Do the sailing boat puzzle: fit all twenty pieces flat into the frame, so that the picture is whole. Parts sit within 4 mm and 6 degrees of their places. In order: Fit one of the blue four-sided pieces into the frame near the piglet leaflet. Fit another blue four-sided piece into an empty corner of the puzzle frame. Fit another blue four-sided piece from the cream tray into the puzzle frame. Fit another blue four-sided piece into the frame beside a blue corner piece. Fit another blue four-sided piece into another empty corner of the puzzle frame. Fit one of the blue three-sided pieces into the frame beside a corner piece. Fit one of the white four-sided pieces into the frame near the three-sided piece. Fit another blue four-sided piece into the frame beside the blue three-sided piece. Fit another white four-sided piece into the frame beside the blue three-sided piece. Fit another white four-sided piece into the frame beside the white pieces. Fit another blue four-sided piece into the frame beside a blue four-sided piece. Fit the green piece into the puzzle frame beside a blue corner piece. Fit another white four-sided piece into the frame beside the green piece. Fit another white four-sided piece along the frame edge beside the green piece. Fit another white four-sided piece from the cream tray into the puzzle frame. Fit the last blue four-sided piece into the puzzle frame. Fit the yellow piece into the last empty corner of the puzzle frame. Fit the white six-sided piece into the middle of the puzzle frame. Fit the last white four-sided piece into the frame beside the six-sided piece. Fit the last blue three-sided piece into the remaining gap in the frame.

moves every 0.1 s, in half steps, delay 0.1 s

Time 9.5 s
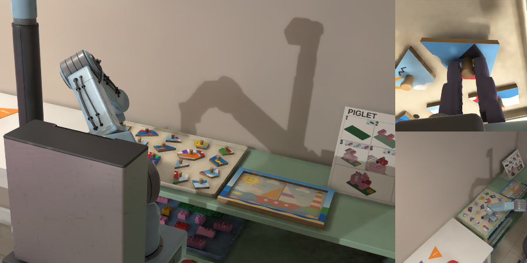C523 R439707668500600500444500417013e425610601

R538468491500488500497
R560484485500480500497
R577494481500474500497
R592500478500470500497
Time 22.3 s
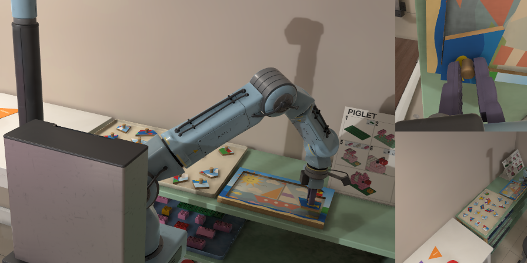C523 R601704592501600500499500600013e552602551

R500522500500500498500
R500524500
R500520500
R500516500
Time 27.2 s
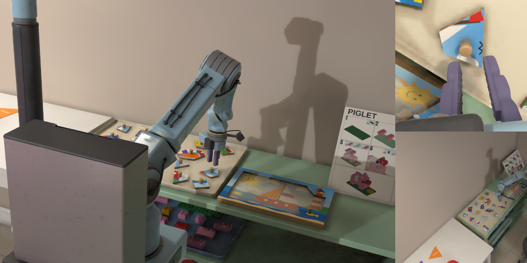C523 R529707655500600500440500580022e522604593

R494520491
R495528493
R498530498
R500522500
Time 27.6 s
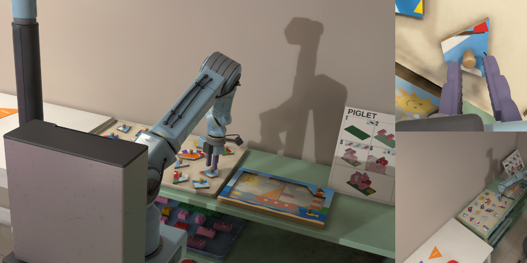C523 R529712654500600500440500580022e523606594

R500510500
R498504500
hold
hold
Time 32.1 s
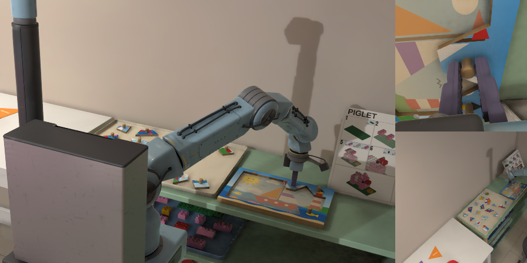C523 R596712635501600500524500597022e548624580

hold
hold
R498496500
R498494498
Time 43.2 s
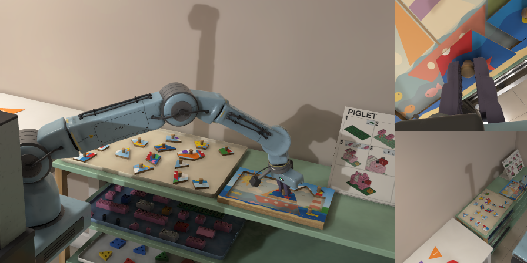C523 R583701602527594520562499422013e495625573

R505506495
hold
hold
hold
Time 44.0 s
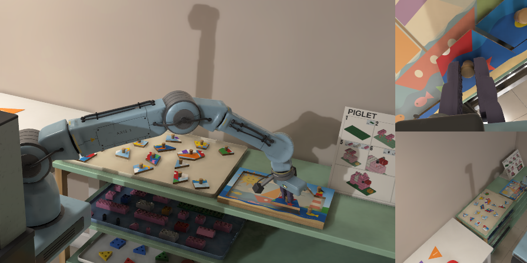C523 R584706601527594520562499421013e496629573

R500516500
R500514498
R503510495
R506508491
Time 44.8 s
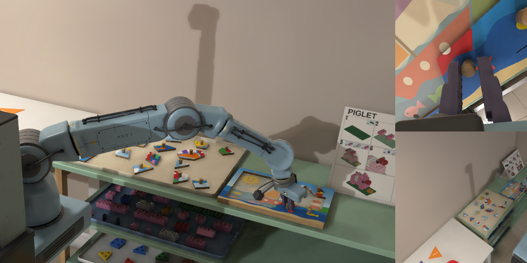C523 R585711600527594520562499421023e497632572

hold
hold
R500496502
R497492504
R498488502
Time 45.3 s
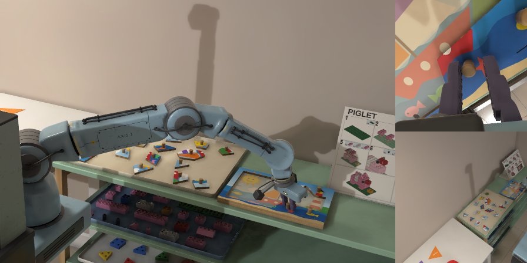C523 R585710600527594520562499421022e497631572

R498482502
R495474505500500502500
R487470514500502502500
R475480526498504502500
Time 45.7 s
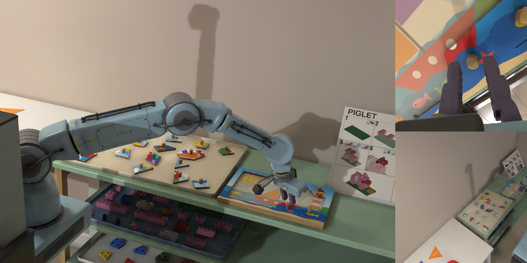C523 R583705601527594520561499421022e496627573

R462488539497506504500
R447494553497506505500
R437498561497508505500
R432502566495510505500
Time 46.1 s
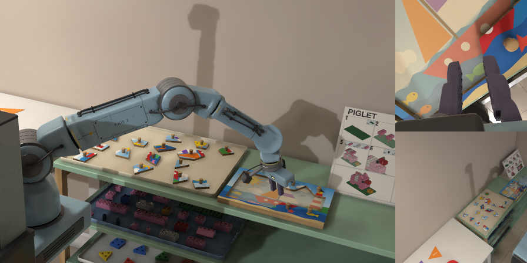C523 R572703612525595517557500418022e490618581

R429502567495510505500
R427500569497508505500
R429500567496508507500
R429502569496510507500
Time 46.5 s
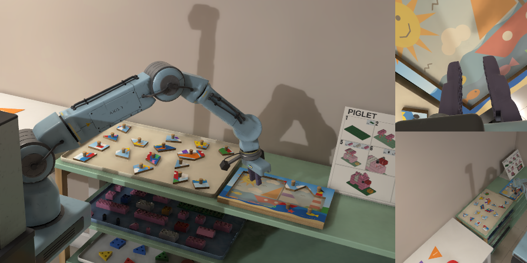C523 R557703627522597513551500414022e481612594

R427500571495510507500
R427500567495508505500
R427502571497508505500
R427500571496510507500
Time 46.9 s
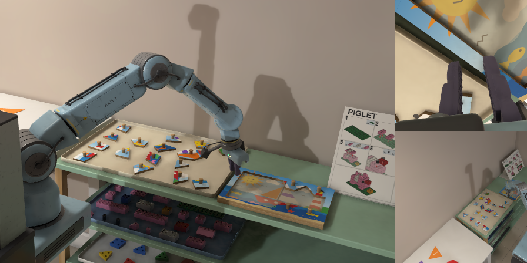C523 R539704645518598508544499410022e471609607

R429500569496510507500
R427500571496508507500
R424502573496508507500
R426500573497510505500
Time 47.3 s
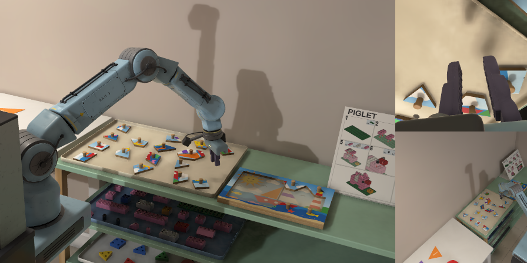C523 R524704659513599505538500408022e461609617

R426500573499510506500
R426500573498510508500
R427502571496510507500
R426502573497508505500
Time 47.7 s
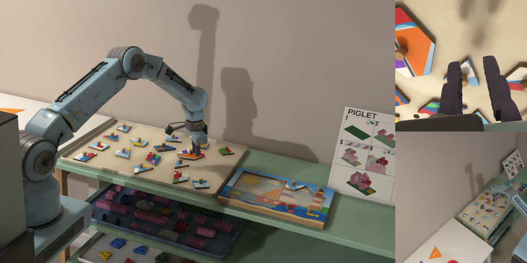C523 R508704675509600502531500405022e451612627

R424500575499508506500
R426500573498510508500
R428500573498510508500
R433502568499508506500
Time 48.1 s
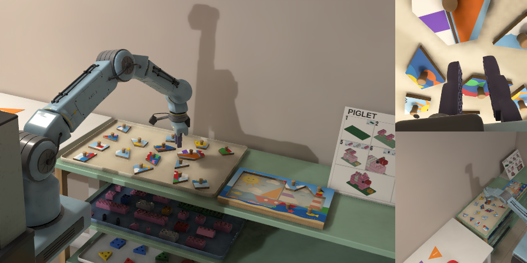C523 R492704692504600501524500403022e442618635

R441502560499506506500
R454504546499506504500
R467508534500504502500
R480512520500502502500
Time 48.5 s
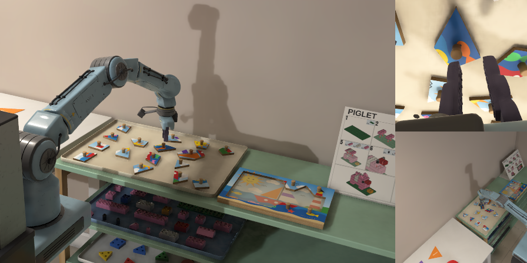C523 R481705703501600500520499402022e438625640

R495514507
R500508502
hold
hold
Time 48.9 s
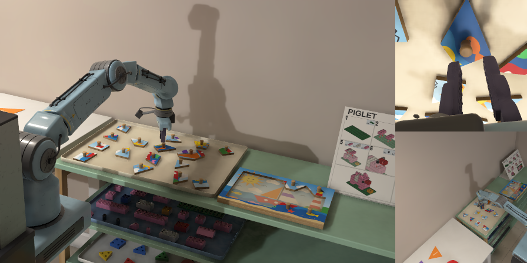C523 R480706704500600500519499402022e438627640

hold
R506510501
R509520504
R507528504
R504528501
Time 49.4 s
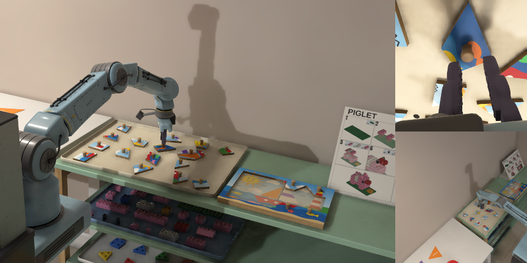C523 R481709704500600499520499402022e439631641

R502520500
R500512500
R500504500502500500500
hold
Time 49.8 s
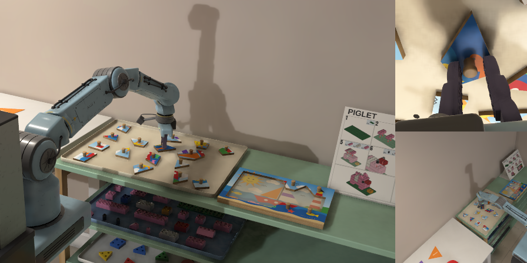C523 R481713704500600500520500402022e439633641

hold
R500500500500500500488
hold
hold
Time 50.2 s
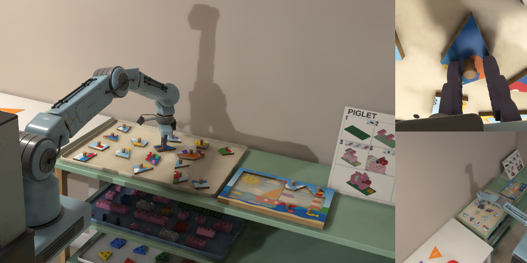C523 R481713704500600500520500402015e440633641

hold
R500498500
R500488500500500500497
R500474500500500500497
R500460498500500500506
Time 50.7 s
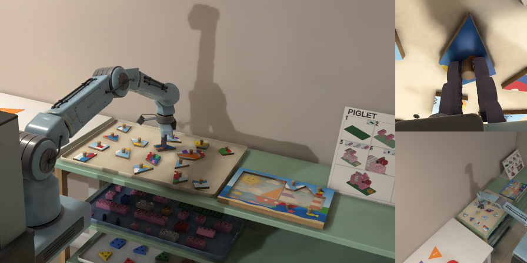C523 R482712704500600500519500402013e439631641

R503454495500502500500
R514458482500506500500
R525470466498508500500
R539482449500512500500
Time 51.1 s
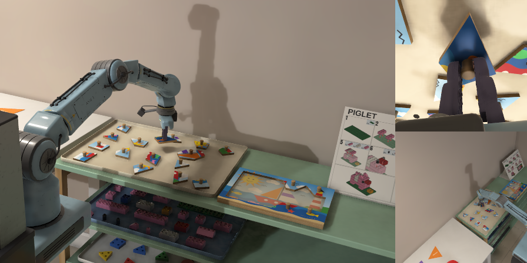C523 R484703702500600500516500401013e440623638

R547496436500518500500
R558500424500522500500
R566500415498524500500
R569498412500524500500
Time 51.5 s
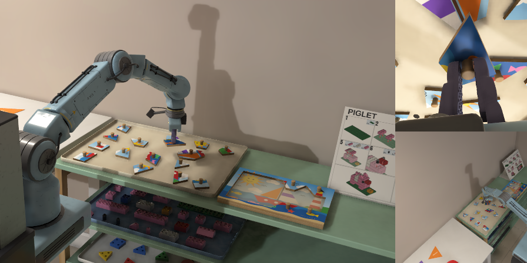C523 R495701686500600500502500400013e445615632

R566500413500524500500
R566500413500524500500
R567500411498524500500
R569500410498524500500
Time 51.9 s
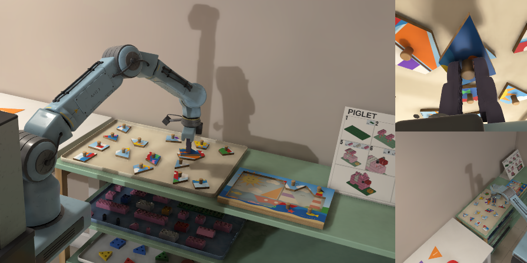C523 R510701667500600500484500401013e453610624

R569500412500524500500
R569500412500524500500
R566498413500524500500
R567500411500524500500
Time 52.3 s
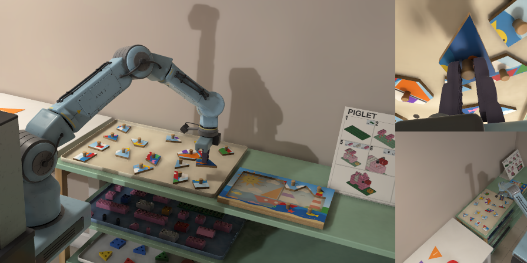C523 R525701647500600500466500406013e462609616

R569500412500524500500
R566500415500524500500
R563500419500522500500
R555504429500518500500
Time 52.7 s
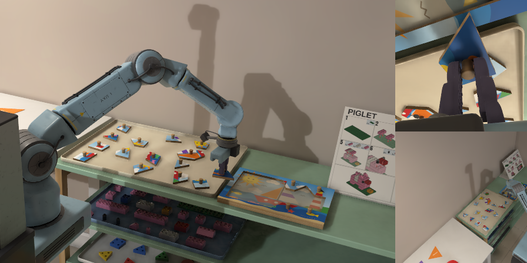C523 R539701628500600500449500414013e472611607

R542508443500516500500
R528510463500512500500
R516512479500506500500
R508510491
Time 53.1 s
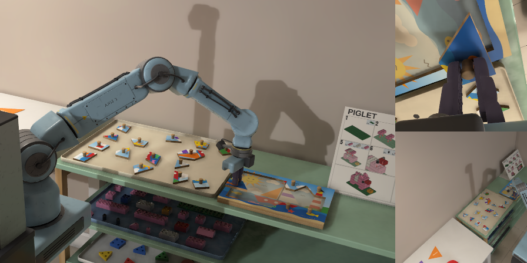C523 R547703617500600500441500419013e477614602

R503502496
hold
hold
R500512500
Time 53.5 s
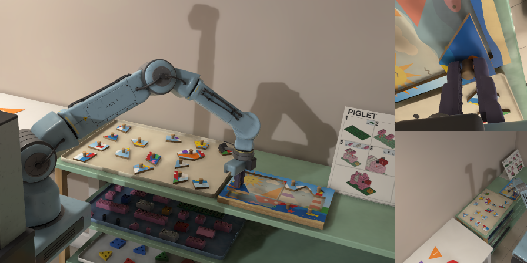C523 R548704616500600500440500420013e478614602

R502522500502500498500
R502524500
R500520500
R500516500
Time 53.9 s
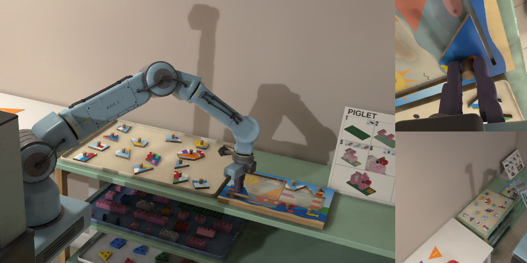C523 R548708616501600501440501420013e479616602

R500514500
R496510497
R493508496
R495506497
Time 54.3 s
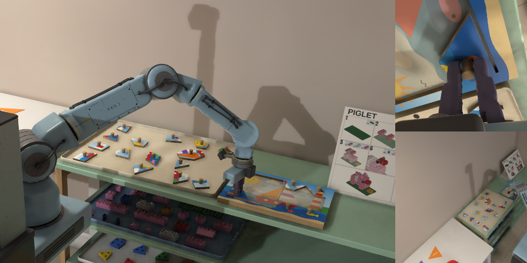C523 R548711616501600501440501420013e479617602

R496506499500500500510
hold
hold
hold
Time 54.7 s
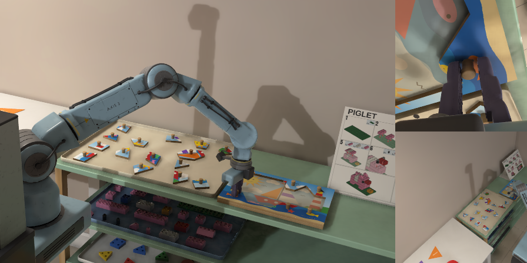C523 R547712616501600501441501420023e479617603

R500500500
R502498500
R502494502
R502486502
R500480502
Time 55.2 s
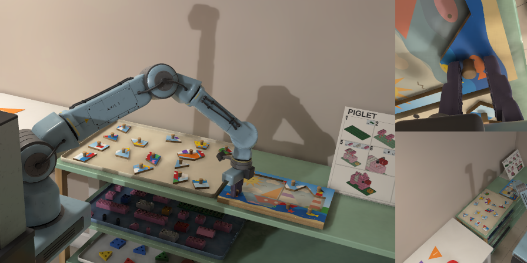C523 R547711616501600501440501420023e479617603

R493474507500496500500e486484507
R483472515500490500500
R465476530500484500500
R451484541500476500500
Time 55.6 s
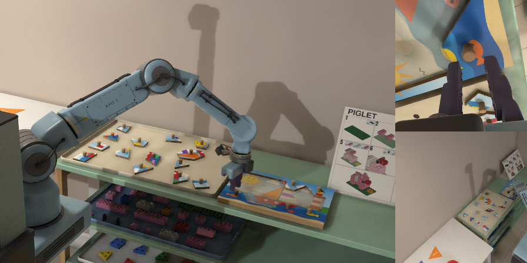C523 R545705618501600501445502417023e474612605

R431494558498466500500
R419498567498462502500
R409500576500458502500
R411500576500456500500
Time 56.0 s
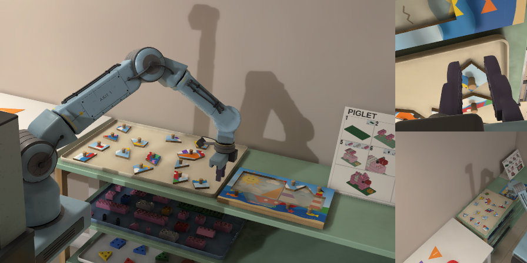C523 R529704632500600500468500405023e464605611

R409500576500456500500
R409500576500456500500
R412500574500456500500
R409500576500456500500
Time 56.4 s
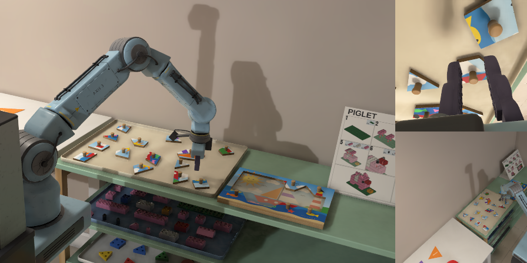C523 R509704649500600500502500400023e453601618

R409500576500456500500
R411498576500456500500
R411500576500456500500
R409500576500458500500
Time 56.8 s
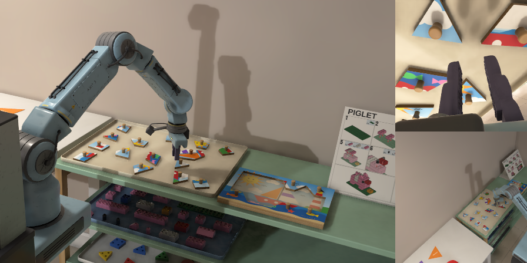C523 R489704666500600500535500406023e443600624

R409500576500458502500
R412500574500456502500
R414500575500456500500
R407500577500456500500
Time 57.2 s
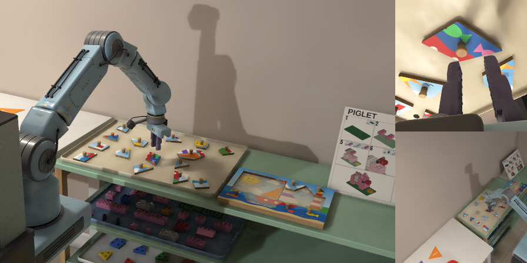C523 R467704685500600500567500426023e433602630

R407502577502456500500
R411500578502456500500
R409500576500456500500
R412502574500456500500
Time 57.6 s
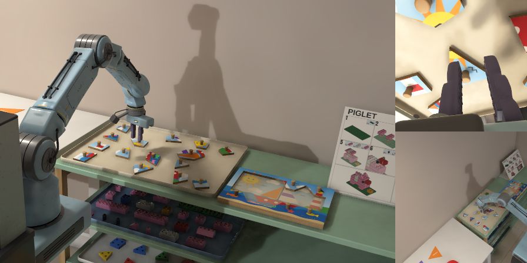C523 R449704700500600500586500449023e424609637

R419502569500460500500
R428502563502466500500
R444504548502472500500
R461508533500480500500
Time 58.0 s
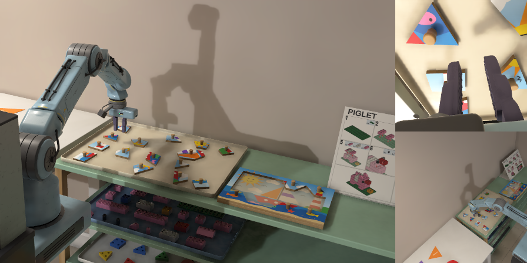C523 R432704715500600500597500476023e417619643

R480512518500490500500
R490514510
hold
R500502500
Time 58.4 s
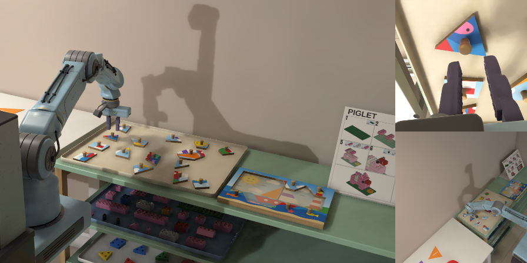C523 R428706719500600500599500483023e415623645

R500500498500498500500
hold
hold
R501510506
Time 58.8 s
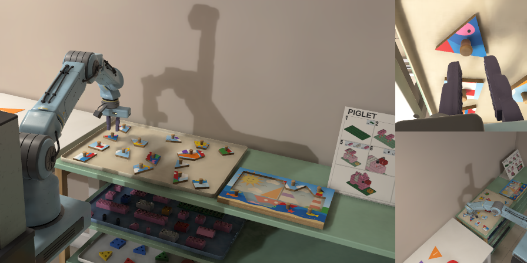C523 R428706718500600500599500484023e415623645

R500520512
R500528510
R499528504
R500522500
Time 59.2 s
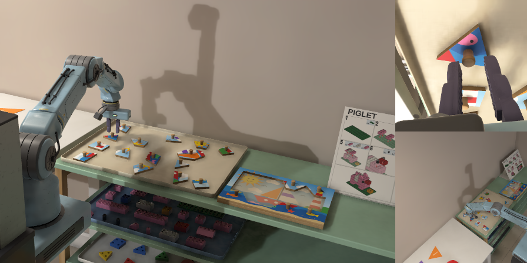C523 R428711720500600500599500484023e415628647

R500512500500500500487
R500506500
hold
hold
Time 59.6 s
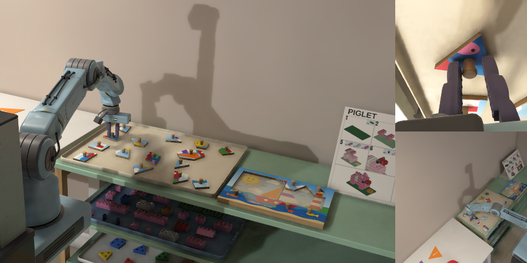C523 R428714720500600500599500484014e415629647

R500498500
R500488500
R500474500500500500496
R502460498500502500500
